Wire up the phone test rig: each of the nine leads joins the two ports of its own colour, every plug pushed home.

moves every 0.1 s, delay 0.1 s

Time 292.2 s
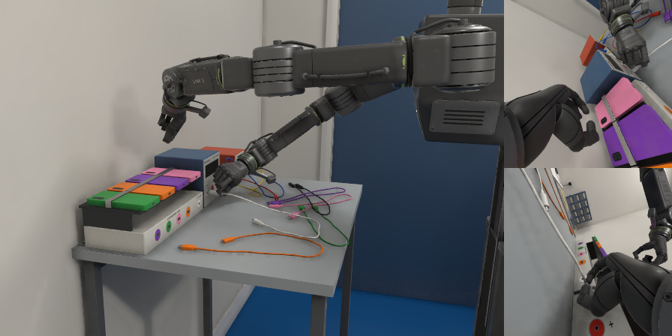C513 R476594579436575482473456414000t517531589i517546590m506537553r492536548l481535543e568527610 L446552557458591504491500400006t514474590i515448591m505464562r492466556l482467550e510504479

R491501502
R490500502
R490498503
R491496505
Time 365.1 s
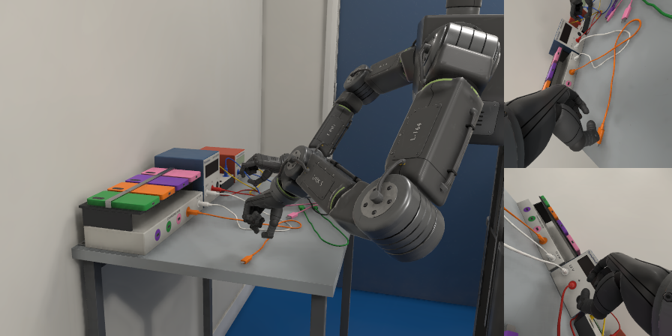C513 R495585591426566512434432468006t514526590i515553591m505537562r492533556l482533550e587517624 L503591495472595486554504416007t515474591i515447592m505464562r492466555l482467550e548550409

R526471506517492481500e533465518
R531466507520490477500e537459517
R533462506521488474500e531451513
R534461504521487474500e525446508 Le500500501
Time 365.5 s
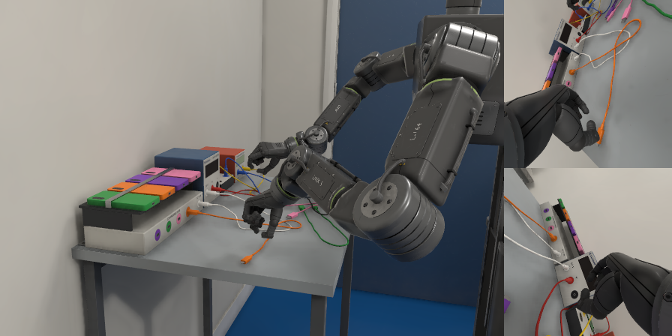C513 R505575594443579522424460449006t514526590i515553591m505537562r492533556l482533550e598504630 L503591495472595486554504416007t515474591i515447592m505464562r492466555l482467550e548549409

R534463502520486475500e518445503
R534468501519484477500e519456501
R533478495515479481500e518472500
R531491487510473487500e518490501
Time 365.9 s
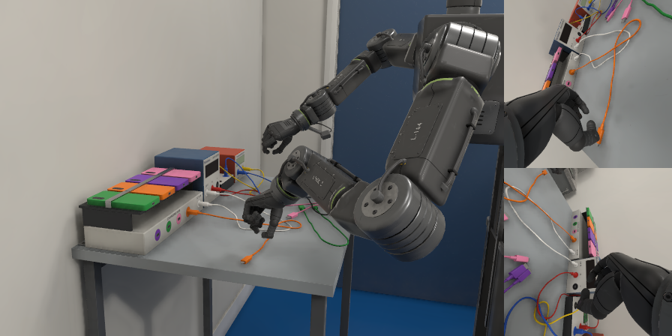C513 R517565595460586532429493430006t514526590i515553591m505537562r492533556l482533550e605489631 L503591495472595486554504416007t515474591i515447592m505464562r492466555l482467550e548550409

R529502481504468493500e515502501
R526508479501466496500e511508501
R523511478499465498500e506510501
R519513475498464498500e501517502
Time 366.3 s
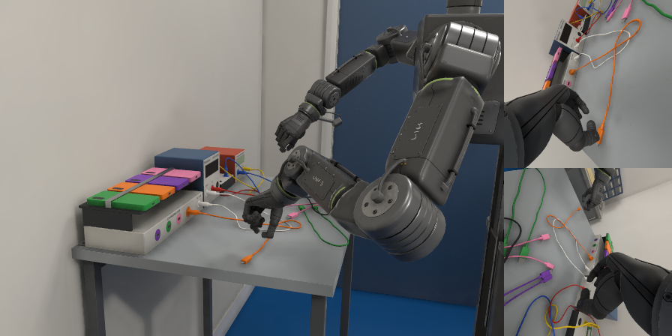C513 R525566589457588522455501411006t514526590i515553591m505537562r492533556l482533550e610491631 L503591495472595486554504416007t515474591i515447592m505464562r492466555l482467550e548550409

R515515472498463499500e491522501
R510518469498462499500e481523499 Le499500500
R505520467498462499500
R500522466498463498500
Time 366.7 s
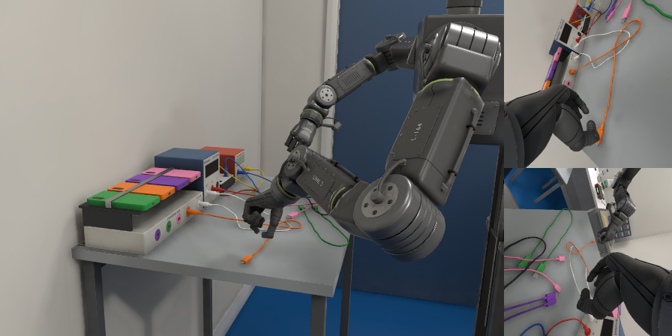C513 R529572578454589499501500400006t514526590i515553591m505537562r492533556l482533550e605498631 L503591495472595486554504416007t515474591i515447592m505464562r492466555l482467550e548550409

R497524465498463498500
R496525467499463498500
R497527470499463499500
R498530475500464499500e448520478
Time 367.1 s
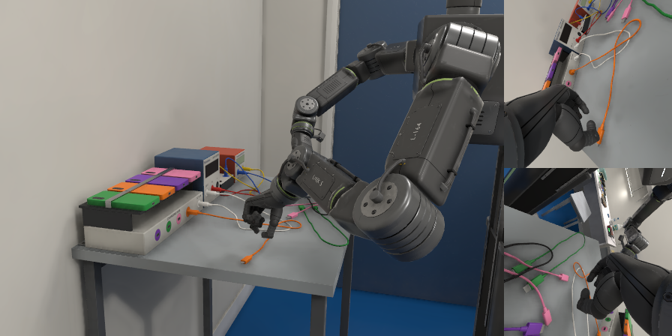C513 R528580568460590482538498407006t514526590i515553591m505537562r492533556l482533550e588504627 L503591495472595486554504416007t515474591i515447592m505464562r492466555l482467550e548550409

R499531480500466498500
R499529485500469498500
R500524489500475499500
R501517493501482500500
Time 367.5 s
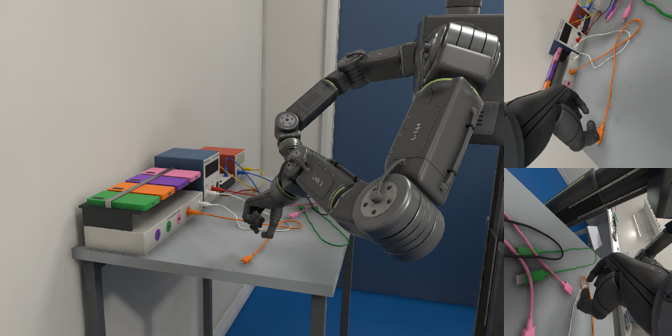C513 R528590561472590467570496429006t514526590i515553591m505537562r492533556l482533550e574511620 L503591495472595486554504416007t515474591i515447592m505464562r492466555l482467550e548550409

R501511496501489500500
hold
hold
hold
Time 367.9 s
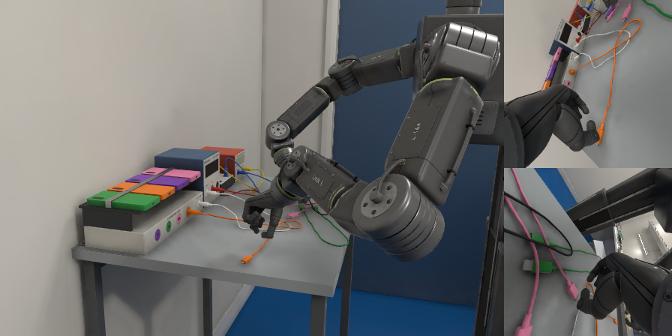C513 R528594560477591465579496439006t514526590i515553591m505537562r492533556l482533550e571513617 L503591495472595486554504416007t515474591i515447592m505464562r492466555l482467550e548549409

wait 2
R504507502500504500500
R506514503500507500500
R507520504500507500500e505508501
R506520504500506501500
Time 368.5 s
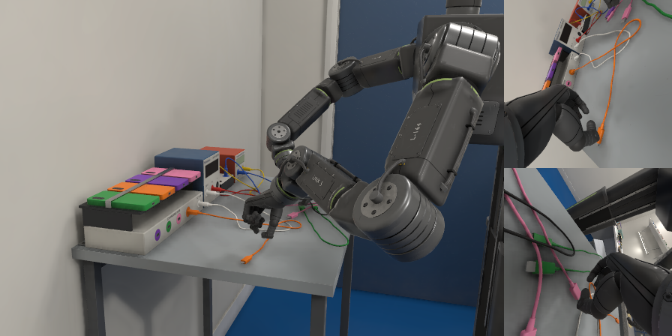C513 R529598561475591466575496434006t514526590i515553591m505537562r492533556l482533550e573515618 L503591495472595486554504416007t515474591i515447592m505464562r492466555l482467550e548549409

R504518502
R502513501
R501507500
hold
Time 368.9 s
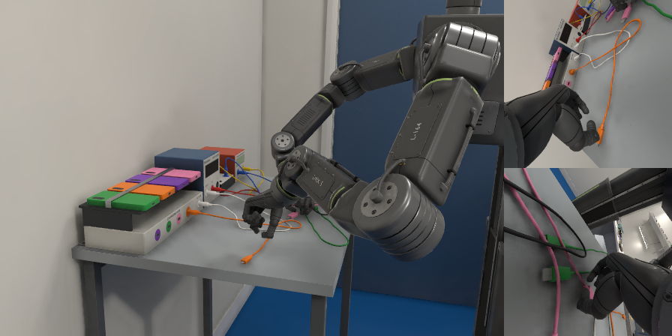C513 R530603561473590466573496432006t514526590i515553591m505537562r492533556l482533550e573517617 L503591495472595486554504416007t515474591i515447592m505464562r492466555l482467550e548550409

hold
Rt500502500i500498500
Rt500504500i500495500
hold
Ri500495500
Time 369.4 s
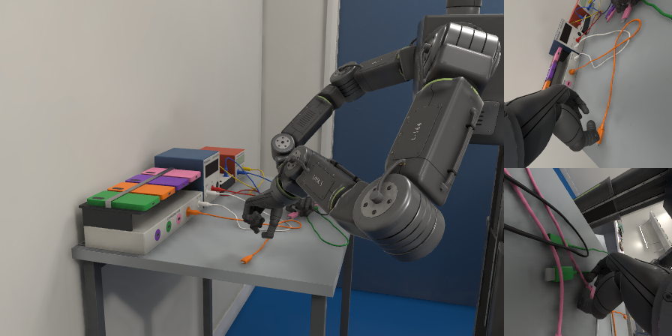C513 R530603561473590467573497432002t514529590i515550591m505537562r492533556l482533550e573517617 L503591495472595486554504416007t515474591i515447592m505464562r492466555l482467550e548550409

Rt500502500i500495500
Rt500502500
Rt500503500i500496500
Rt500499500i500499500
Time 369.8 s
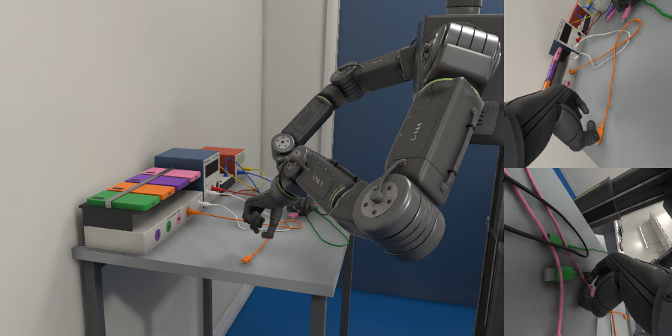C513 R530603561473590467573497432000t514530590i516546591m505537562r492533556l482533550e573517618 L503591495472595486554504416007t515474591i515447592m505464562r492466555l482467550e548550409

Rt501503499i501497499m500500499r500501499
Rt501504498i501495498m500500497r500500497l501500498
hold
Rm500500497
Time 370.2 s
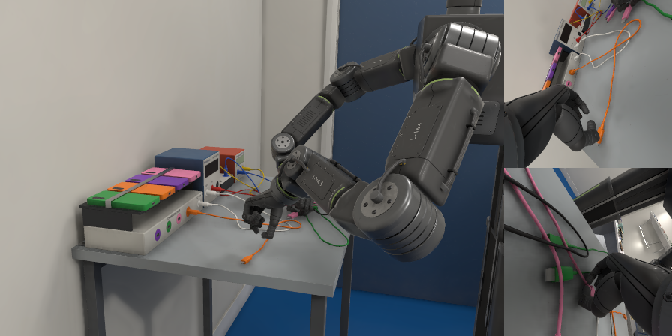C513 R530603561473590467573497432000t514531590i516545591m505537561r492534554l482533549e573517617 L503591495472595486554504416007t515474591i515447592m505464562r492466555l482467550e548550409

Rm500500497r500500498l500500498
Rr500500498
Rm500500497r500500498l500500498
hold
Rm500500498r500501498l500501498
L500497502501499501500
L497493505503498502500
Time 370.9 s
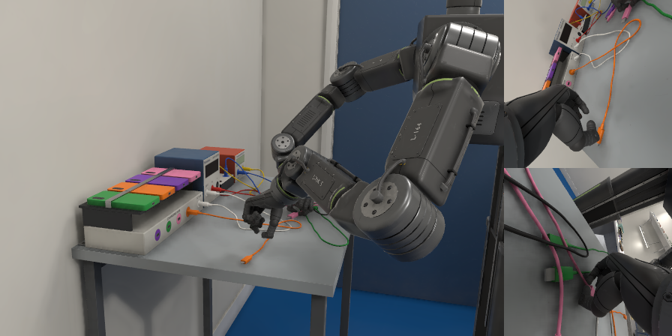C513 R530603561473590467573497432000t515531590i516545591m505537555r492534550l482534545e573517618 L503591495472595486554504416007t515474591i515447592m505464562r492466555l482467550e548550409

R501498500 L491486512507495505500
R501496500m500501499r500501499 L484476521511492508500
R498488498500502500500 L478467530516490511500
R494477496500504500500t500502499i500498499m500500501r500501500 L474459536520487514500
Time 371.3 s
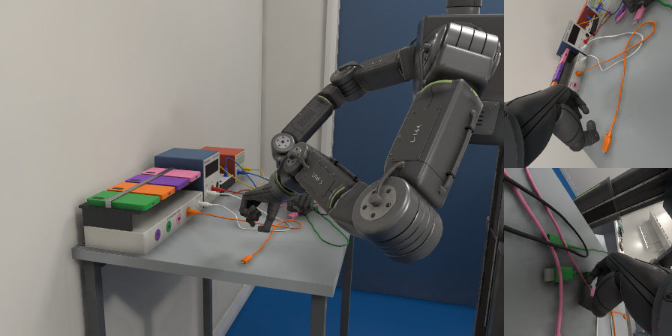C513 R530602561473590467573497432000t515531590i516545591m505537555r492535549l482534544e573516618 L499586500467594493559514420007t515474591i515447592m505464562r492466555l482467550e548553414

R483466490500511500500r500500501l500500501e497482503 L471455539522486516500
R470458482500519500500m500499502e493478501 L470454540523485517500
R458458475500526500500r500500501e487479496 L472457538521486516500
R449462470500530500500e480481490 L475462534519488514500
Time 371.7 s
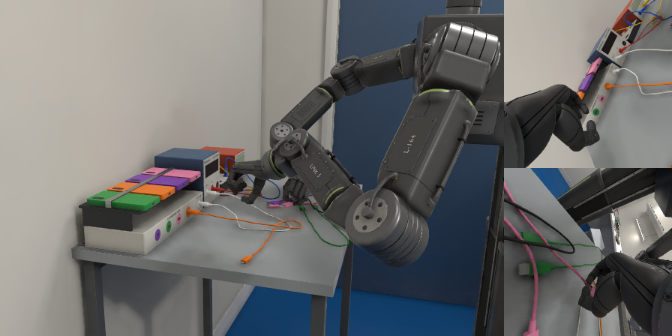C513 R523591558469591471562497422000t514530590i516545592m505537556r492535550l482534545e572510619 L488571514451587509565543437007t515474591i515447592m505464562r492466555l482467550e549561428

R444470467499532500500e473484483 L481470526515491511500
R440480465499533500500 L487479518511494508500
R438492464499533501500t501503499i501497499 L493487511507496505500
R437504464500533501500t501504498 L497493505
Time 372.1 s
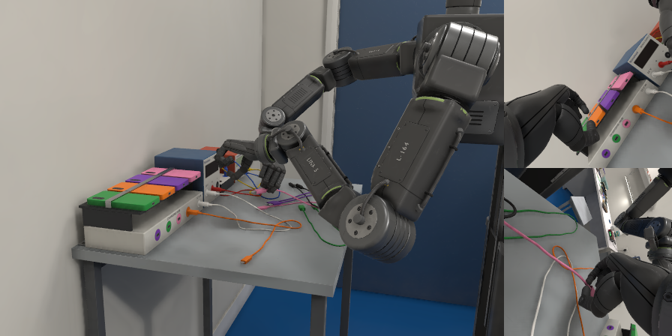C513 R501582546461591486526496403000t514530590i516545592m505537556r492535550l482534545e561505611 L481561523440578517565560453007t515474591i515447592m505464562r492466555l482467550e549564438

R439516465500533501500i501496498
R442527467500533501500t500505498m500500499r500500499
R448532471500530501500m500501498l501500499
R454532477500525502500
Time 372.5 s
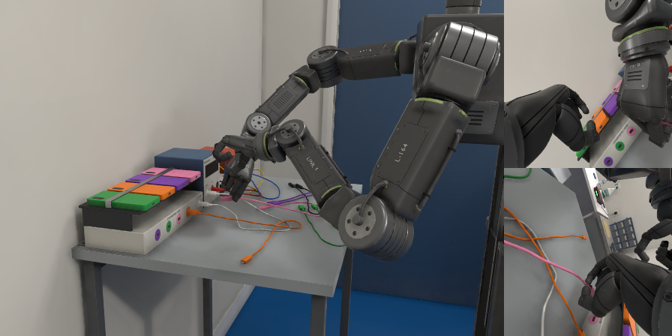C513 R481590536459591501489496401000t514531590i516545592m505537556r492535549l482534545e548507595 L481560524439577518565561455007t515474591i515447592m505464562r492466555l482467550e549565439

R462526484500519502500r500501499l500500499
R470518492501513502500e491522469
R479510497
R486504501
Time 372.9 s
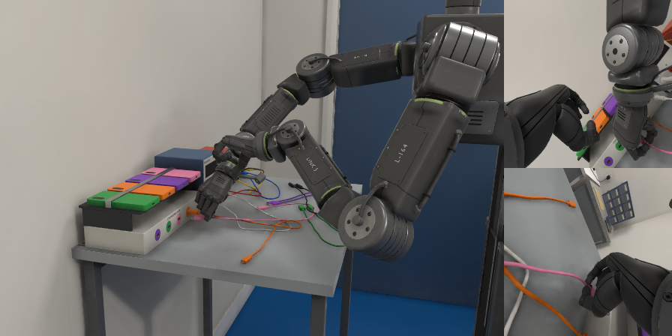C513 R470596532459591508472496404000t514531590i516545592m505538555r492536549l482534544e543514583 L481560524439577518565561455007t515474591i515447592m505464562r492466555l482467550e549565439

R493502502
Rt501504498
Rt501503499i500498499m500499501r500499500
Rr500499501l501500501
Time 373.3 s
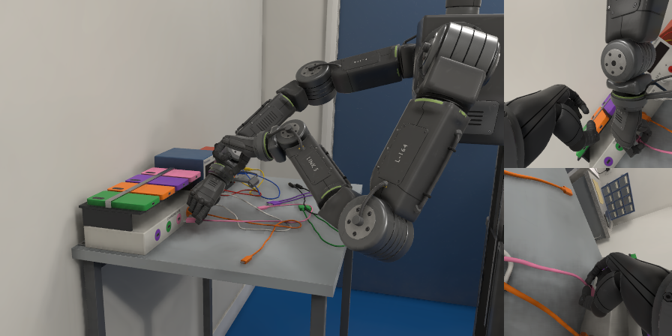C513 R467597533459591510471497404000t514531590i516545592m505538555r492536549l482534544e543516582 L481560524439577518565561455007t515474591i515447592m505464562r492466555l482467550e549565439

R501499500m500499502
Rr500500502
hold
hold
hold
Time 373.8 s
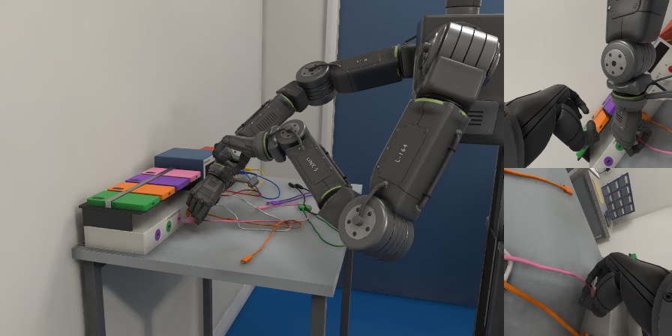C513 R467597533459590510471497404000t514531591i516545592m505536556r492535551l482534545e543516582 L481560524439577518565561455007t515474591i515447592m505464562r492466555l482467550e549565439

hold
L501500501
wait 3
R500500500499503502500 L501499500
R498500500499505504500
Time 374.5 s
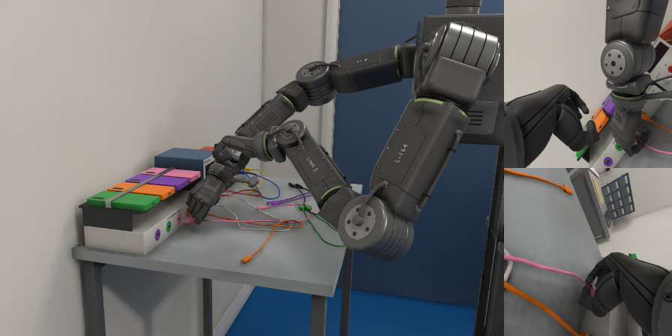C513 R467597533458590510470496405000t514531591i516545592m505536556r492535551l482534545e543516582 L481560524439577518565561455007t515474591i515447592m505464562r492466555l482467550e550565439

R497500500499507506500
R496500501499508507500
R496500501499507506500
R496499502
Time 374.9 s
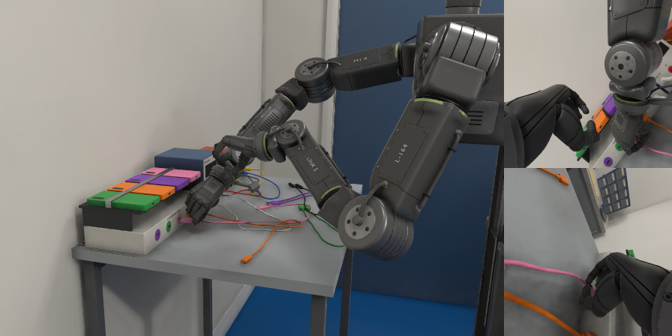C513 R465598533453587512463493408000t514531591i516545592m505536556r492535551l482534545e542513580 L481560524439577518565561455007t515474591i515447592m505464562r492466555l482467550e549565439

R497499501500502502500
R497499502
R497499501
R498499501
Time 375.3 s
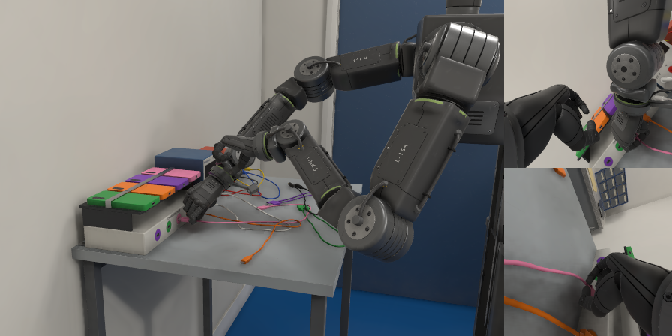C513 R463598534452587513461492408000t514531590i516545592m505536556r492535551l482534545e542514579 L481560524439577518565561455007t515474591i515447592m505464562r492466555l482467550e549565439

R498499502
R497499502
R496499503
R496499502i500497499l500499501
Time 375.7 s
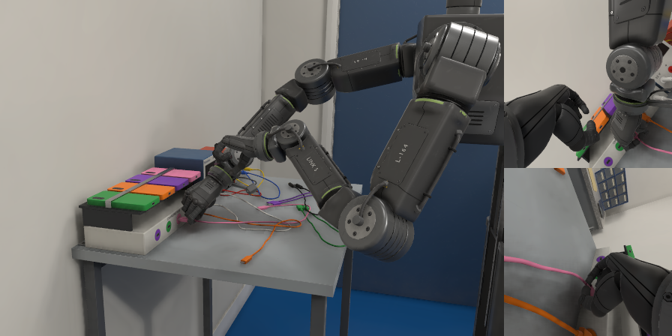C513 R462598534452587513461492408000t515531590i516545592m505536557r492535551l482534545e542515579 L481560524439577518565561455007t515474591i515447592m505464562r492466555l482467550e549565439

Ri501496498
Rt500504498m500501499r500500499l500500499
Rt500505498i501495498
Rm500501498r499500498
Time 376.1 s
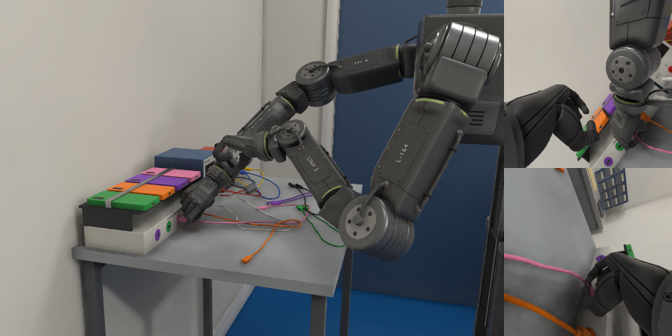C513 R462598534452587513461492408000t515531590i517545591m505537556r492535550l482534545e543516579 L481560524439577518565561455007t515474591i515447592m505464562r492466555l482467550e549565439

hold
hold
R498499502t500506497i500494497m500500499r500501499l500501499
R497499502m500500499r500501498
R496499504
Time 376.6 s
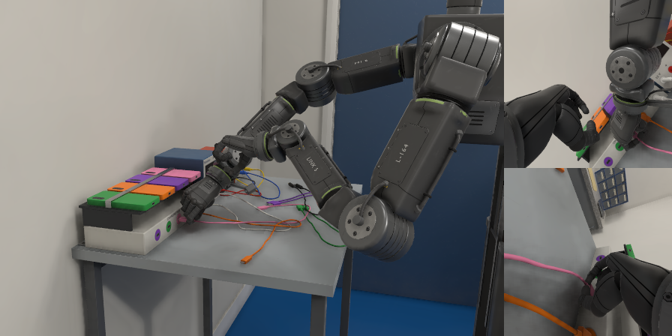C513 R462598534452587513461492408000t515531590i516545592m506538554r491536548l482535544e543517579 L481560524439577518565561455007t515474591i515447592m505464562r492466555l482467550e549565439

R496499505m500500499l500500499
R496500505500501501500
hold
R496499502
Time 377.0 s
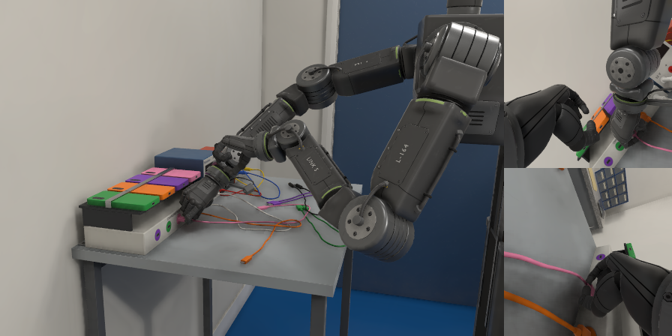C513 R461598535452587513461492408000t515531590i516545591m506538553r491536547l482535543e543518579 L481560524439577518565561455007t515474591i515447592m505464562r492466555l482467550e549565439

R495499502
R495498502
R496497503
R496498504
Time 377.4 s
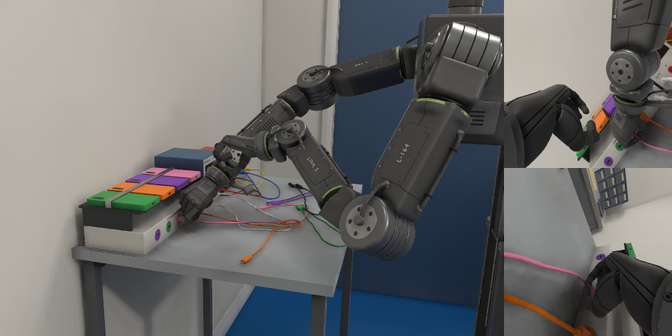C513 R461598534452587513461492408000t515530590i516544591m506538553r491536547l481535543e543519579 L481560524439577518565561455007t515474591i515447592m505464562r492466555l482467550e549565439

hold
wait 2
R498499503t501506498i501496498l500500501
R500499502t500502500i500501500m500499504r500500502l501499503
R501499500t500497501i499507501m500499508r500497505l501498506
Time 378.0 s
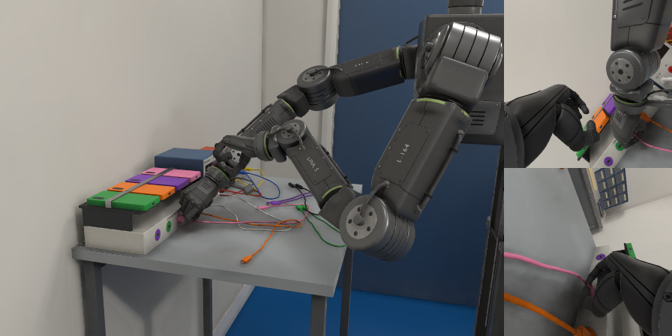C513 R461598535451586513461492408000t515530590i516545591m506537554r491536548l481535544e543519579 L481560524439577518565561455007t515474591i515447592m505464562r492466555l482467550e549565439

R503499498t500496501i499508501m500500507r500499504l500499504
Rt499495501i498509502m500500505
R505496497t500497500i499508501m500500503r500500502l500500501
R510490496i499503501l501500501
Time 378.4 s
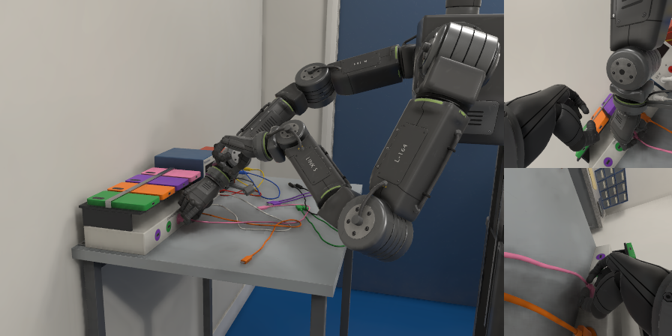C513 R461598534451586513461492408006t514526591i515553592m506537561r491535552l481533548e542516579 L481560524439577518565561455007t515474591i515447592m505464562r492466555l482467550e549565439

R515482495i500499500r500500502
R518470495r500500502l500500501
R519459495l500500501
R517447497l500500501
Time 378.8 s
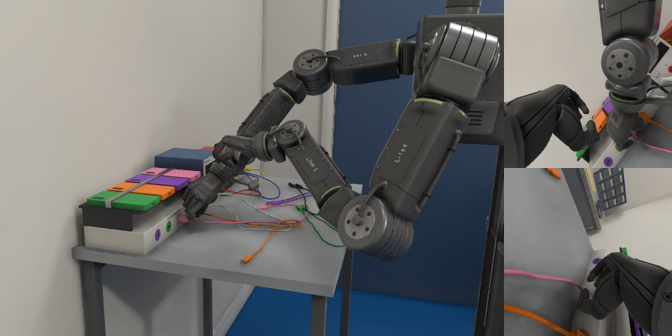C513 R466590532451586513461492408007t515525590i515553592m506536562r491534554l482533549e539500577 L481560524439577518565561455007t515474591i515447592m505464562r492466555l482467550e549565439

R517439497r500500501
R521443495e509441502
R526454493e511453505
R521471494
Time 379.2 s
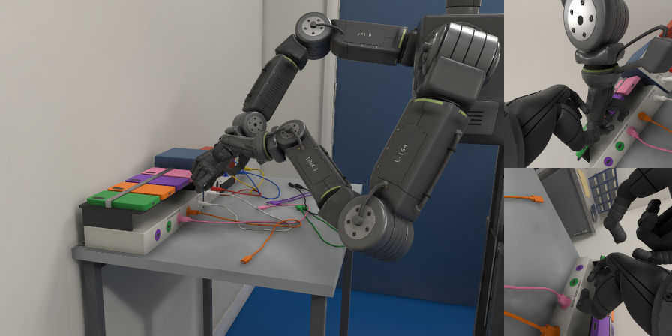C513 R472573532451586514461492408006t515526590i515553592m506536562r491534555l482533550e541481577 L481558524439577518564562455005t515474591i516449587m505464562r492466555l482467550e549565439

R514480494
Li498496508
Li498494510
hold
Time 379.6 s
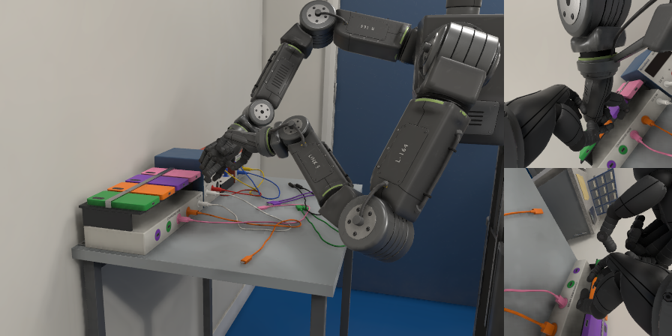C513 R474571532452587514460492409006t515526590i515553592m506536562r491534555l482533550e542478578 L482557523438576520564563456004t515474591i516452584m505464562r492466555l482467550e549565438

Li498492511
L496511500i498492512
L495508495i497491512
L492502485i497490513
L489494474i497489512
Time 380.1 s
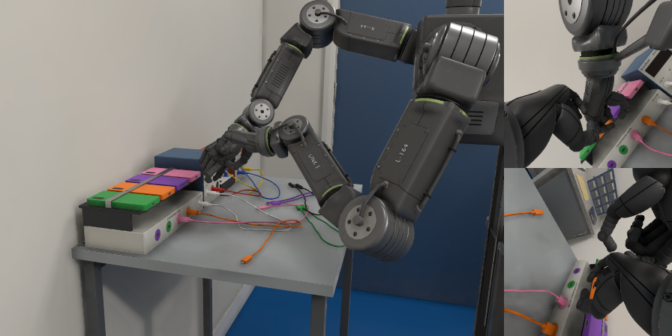C513 R475571532452587514460492409006t515526590i515553592m506536562r491534555l482533550e542478578 L481557522438576519564563455004t515474591i516451587m505464562r492466555l482467550e549564436

L487486463i498489509e489483468
L487476456i498490505e488478461
L489471454i500501498e489475459
L490472458i501505496e492475462
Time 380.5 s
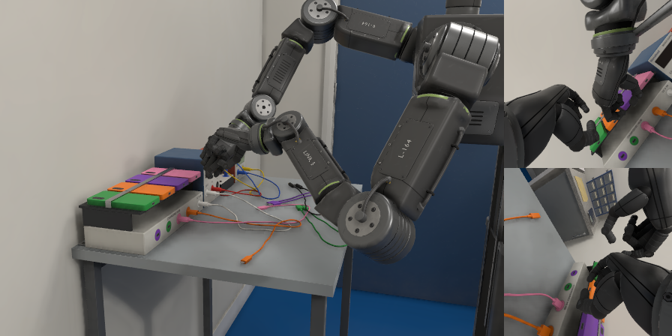C513 R475568530451586513461492408006t515526590i515553592m506536562r491534555l482533550e543475577 L477552510439577518565562455010t515474591i513439598m505464562r492466555l482467550e546558424

L493477467
L495483477i501504496
L498490486
hold
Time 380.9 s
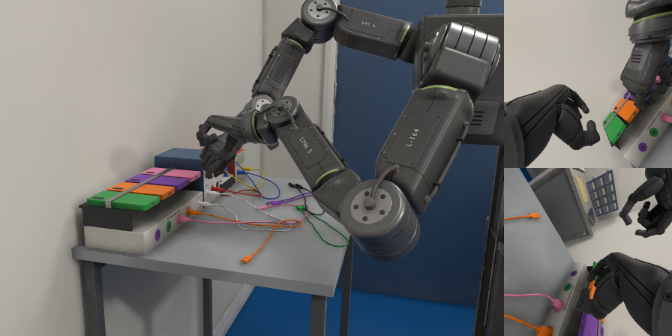C513 R475568530451586513461492408006t515526590i515553592m506536562r491534555l482533550e543475577 L474545499439577518565561455007t515474591i515446592m505464562r492466555l482467550e545552416

Li500501499
L501499500
hold
hold
B500496500
